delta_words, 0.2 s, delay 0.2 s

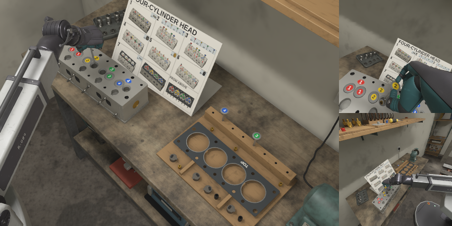R -280 1066 1051, -10 97 20, 77 -5 64, 4, tips 18 29 104, 18 64 105, 7 32 73, -8 30 66, -17 31 58. Base. Camera 1274, 0 81 58, 100 0 0

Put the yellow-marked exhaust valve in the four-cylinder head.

R left 1 down 12 near 1 tipnear 1 tipleft 1 close 4t499501499i501495498m500500500r500500499l501500501
